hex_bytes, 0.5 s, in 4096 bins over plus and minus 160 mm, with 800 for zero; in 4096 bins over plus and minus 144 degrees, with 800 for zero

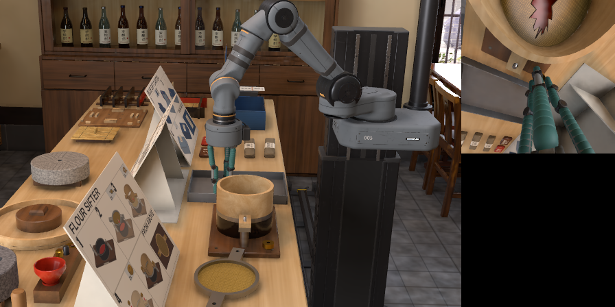R -6 697 1723, 1 100 0, -32 1 -95, 27. Base. Camera 772, 1 32 95, 100 -2 0

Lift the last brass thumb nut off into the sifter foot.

7FA7F89D2800800800D8A800800800
